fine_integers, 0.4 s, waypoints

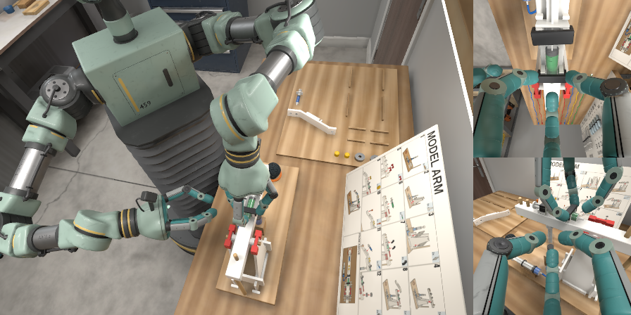R 513 -40 240, 27 94 -22, 80 -35 -49, 20, tips 0 -18 146, 15 9 147, -16 9 147. L 576 22 257, 19 -18 -96, 29 95 -13, 31, tips 0 27 146, 24 -14 147, -14 -8 142. Base. Camera 814 -60 799, -55 20 -81, 51 85 -13
51291,-3962,24026,-17640,-7074,-9345,1979,0,-1783,14612,1525,892,14652,-1553,947,14667,57580,2155,25654,4128,28895,-2326,3119,0,2746,14631,2380,-1406,14652,-1358,-784,14235,0,0,0

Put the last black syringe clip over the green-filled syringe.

51296,-3953,24023,-17650,-7080,-9342,1930,0,-1726,14630,1550,913,14665,-1522,938,14654,57599,2169,25699,4127,28891,-2325,3598,0,3067,14645,2660,-1560,14667,-1611,-932,14235,-2,11,4
